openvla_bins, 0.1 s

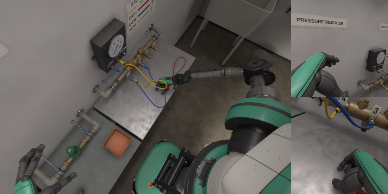R 97 -38 1086, -24 64 73, -84 -52 18, 13, tips 15 27 124, 15 66 125, 7 44 74, -10 40 66, -22 39 59. L -247 183 451, 18 -40 90, 68 71 18, 96, tips 15 12 123, 21 -106 124, 4 -106 125, -13 -107 122, -28 -104 102. Base. Camera 990, 7 -40 -91

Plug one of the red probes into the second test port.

126 124 130 128 129 130 35 128 128 128 128 128 128 128 128 128 128 128 128 128 128 128 128 128 128 128 128 128 255 128 128 128 128 128 128 128 128 128 128 128 128 128 128 128 128 128 128
